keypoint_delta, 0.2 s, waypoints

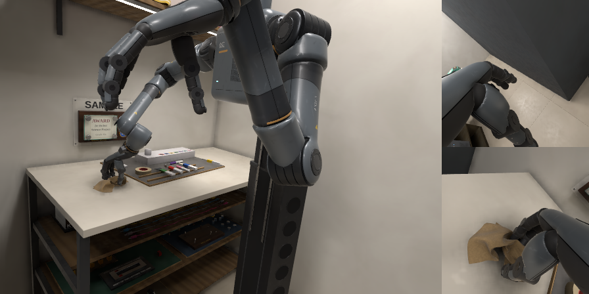R -389 375 973, -1 100 -1, -93 0 37, 42, tips 17 18 124, 26 76 125, 6 76 125, -15 76 121. L -82 18 346, -1 100 0, 89 1 45, 96, tips 17 13 122, 29 -106 123, 6 -107 125, -18 -107 121. Base. Camera 402, 2 20 98, 99 -11 0

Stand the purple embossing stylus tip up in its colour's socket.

R500494500505500498495500502t500496500i500504500m500504500r500504500 L500500500t500500500i500500500m500500500r500500500 B500500500
